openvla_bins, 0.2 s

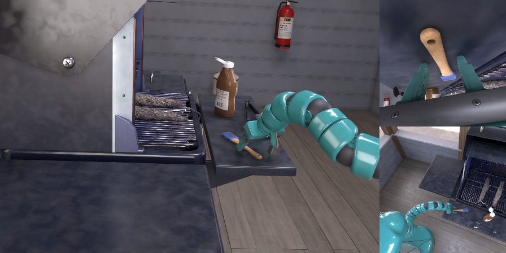R 175 57 1440, -34 48 81, -89 11 -43, 46. Camera 543, 6 -94 -33

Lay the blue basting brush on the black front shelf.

129 118 124 128 128 128 120
